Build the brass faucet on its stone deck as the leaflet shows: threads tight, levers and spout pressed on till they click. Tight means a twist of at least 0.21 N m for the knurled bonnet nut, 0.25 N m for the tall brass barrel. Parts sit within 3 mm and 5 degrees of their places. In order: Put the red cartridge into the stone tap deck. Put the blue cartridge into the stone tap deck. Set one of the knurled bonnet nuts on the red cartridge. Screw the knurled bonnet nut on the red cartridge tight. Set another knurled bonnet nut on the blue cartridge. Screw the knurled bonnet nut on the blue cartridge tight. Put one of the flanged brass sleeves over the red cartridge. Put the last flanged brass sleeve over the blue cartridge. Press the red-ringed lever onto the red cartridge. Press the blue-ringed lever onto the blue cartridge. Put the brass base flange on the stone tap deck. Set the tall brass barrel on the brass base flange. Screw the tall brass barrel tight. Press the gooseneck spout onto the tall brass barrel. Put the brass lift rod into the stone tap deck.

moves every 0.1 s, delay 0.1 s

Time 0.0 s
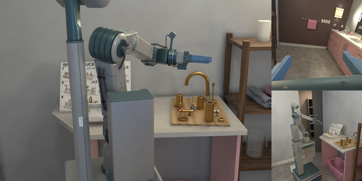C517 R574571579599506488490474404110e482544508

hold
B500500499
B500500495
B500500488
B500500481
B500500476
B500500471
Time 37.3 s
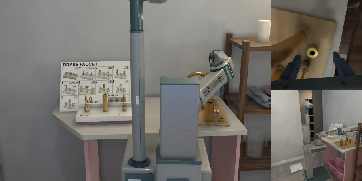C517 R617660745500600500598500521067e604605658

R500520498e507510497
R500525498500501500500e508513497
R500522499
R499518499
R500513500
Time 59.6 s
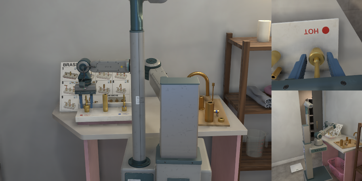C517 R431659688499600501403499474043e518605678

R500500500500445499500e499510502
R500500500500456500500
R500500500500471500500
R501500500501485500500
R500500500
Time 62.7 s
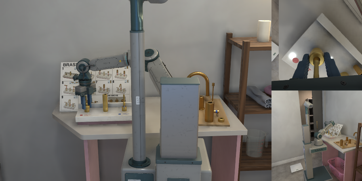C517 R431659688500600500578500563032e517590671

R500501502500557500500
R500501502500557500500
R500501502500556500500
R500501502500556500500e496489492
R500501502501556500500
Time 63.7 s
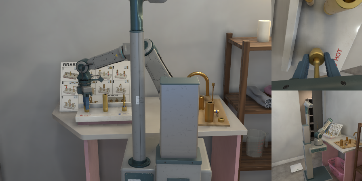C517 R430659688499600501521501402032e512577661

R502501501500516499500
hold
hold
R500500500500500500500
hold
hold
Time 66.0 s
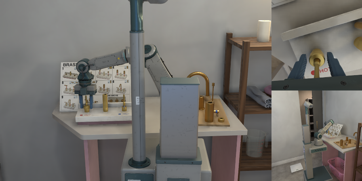C517 R430660688500600501600500505044e516587669

R501500500500445500500
R500500500500444500500e504515509
R500500500500444500500
R500500500500445500500
R500500500501445500500
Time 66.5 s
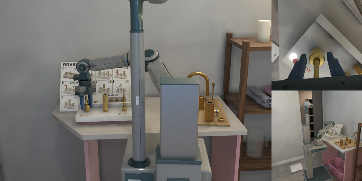C517 R431660688500600501548500588044e517593673

R500500499501445500500
R500500500500445500500
R500500500500445500500e501514506
R500500500500444500500
R501500500500444500500
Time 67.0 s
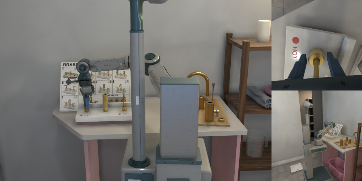C517 R430660688499600501451499587044e518599676

R501499500500445499500
R500499500500445499500
R499500500500445500500e500511503
R500500500500445500500
R501500500501445500500
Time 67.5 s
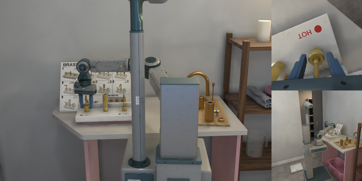C517 R431659688499600500400499504044e518604677

R500500500501444500500e500509503
R500500500500445500500
R500500500500454499500
R500500500500467500500
R500500500500482500500
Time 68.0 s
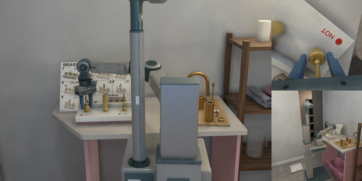C517 R431659688500600501437500422044e518608678

R501500500500493500500
hold
R500499500500500500479
hold
hold
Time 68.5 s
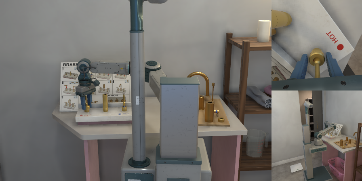C517 R431659688499600500446500416032e518608678

hold
hold
R500500501501509500500
R500500501500523500500e500500500
R500500500500537500500
R500500500500548500500
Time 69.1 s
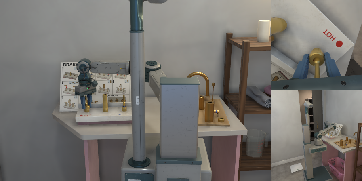C517 R431659688499600500423500436032e518607678

R500500500500555500500
R500500500500557500500e500494498
R500500500500557500500
R500500500500556500500
R500500500500556500500
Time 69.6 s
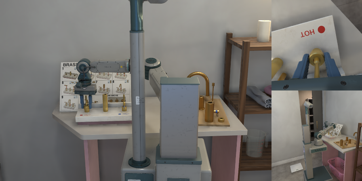C517 R431660688500600501405500532032e518602677

R500500501500557501500e500493498
R500500501500557501500
R500500501500556501500
R500501500500556500500
R500501500500557500500
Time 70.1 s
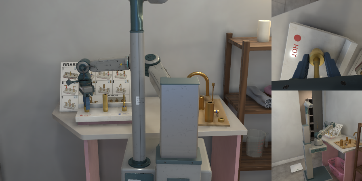C517 R431660688500600501479499598032e518597675

R500501501500557500500e499491496
R500501501500557500500
R500501501500556500500
R500501501500556500500
R500501501500557500500
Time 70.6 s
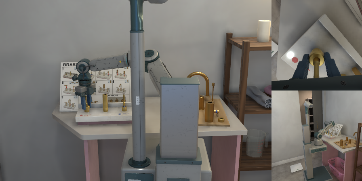C517 R431660688500600501574500567032e517591672

R500501501500557500500e498490494
R500501501500557500500
R500501501500557500500
R500501501500556500500
R500501501500556500500
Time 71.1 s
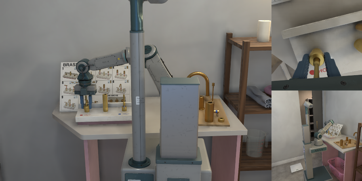C517 R431659688500600500595500470032e515584667

R500501501500557500500e496489492
R501501501500557500500
R501501501500547500500
R501501501500533500500
R501501501500519500500
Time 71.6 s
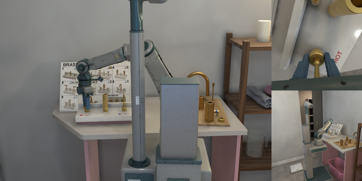C517 R431660688499600500538501407032e513579663

hold
R499501500501502500500
hold
hold
R499501500500501500500
R499501500500503500500
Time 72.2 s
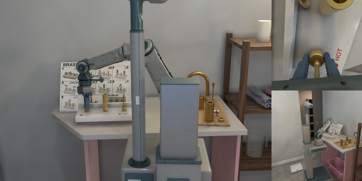C517 R431660688499600501531501405032e512578663

R499501500500506500500
R499501501500508500500
R499501501500509500500
hold
hold
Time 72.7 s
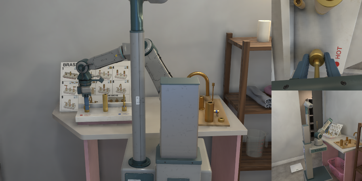C517 R431660688500600501521501402032e512577662

hold
R500500500500500500500
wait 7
R500500500500500500514
hold
hold
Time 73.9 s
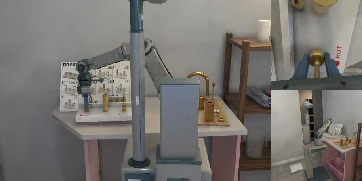C517 R431660688500600501520501402046e512577662

hold
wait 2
R500483500500501500500
R501466500500500500507
R508455499501495499500
R519455497501489497500
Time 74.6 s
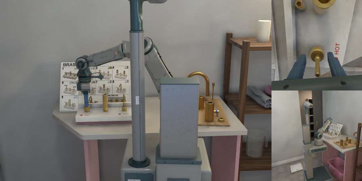C517 R431650688500600501521501402053e513573659

R535464495501485496500
R548476493501483495500
R555485492502482495500e541475486
R556490492502482495500e543476483
R557493491502482495500e542477479
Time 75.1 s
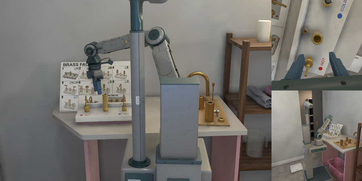C517 R453636685507600506548502412053e533559651

R558494491502482494500e540477474
R557496492503482495500e539478470
R557497492503482496500e538479466
R557498492504482496500e537481462
R557498492504483496500e536484459
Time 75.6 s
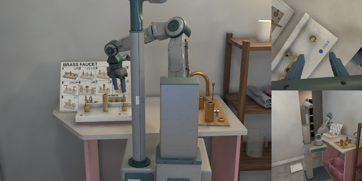C517 R483633682512598515574501433053e554547635

R555500492504483496500e540492464
R554500493504483496500e546499470
R555501494504483497500e552506473
R556501493504483498500e558513473
R556501492504483498500e563521472
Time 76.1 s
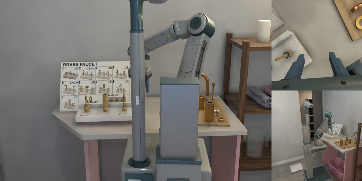C517 R513633679511596527592501461053e581548618

R556502493505483498500e564529470
R555503493505482498500
R554503493505482498500
R554503493506483499500
R553504493506483500500
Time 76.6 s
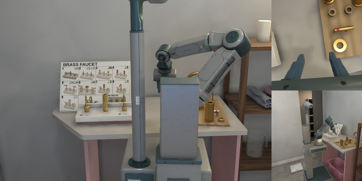C517 R542634675503592538600500493053e614568600

R553505492505482500500
R553506493505482500500
R553506493505482500500e528566453
R552506493505482501500e520567458
R552507493505482501500e513566462
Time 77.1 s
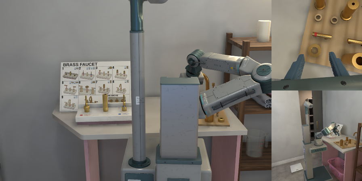C517 R571637672488588546597500525053e633603575

R552508493506482501500e506562467
R552510492505482502500e502558474
R552511492505482502500e500549482
R551514493505482502500e497544488
R548517494504483502500e498540497
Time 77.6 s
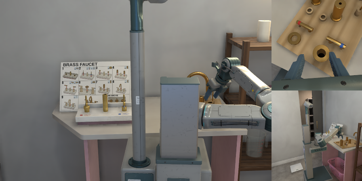C517 R599642668468583547583500556053e634633562

R537526498504484502500
R522534502503486502500
R506533506502491501500
R496530508e498512501
R495518506e499503498
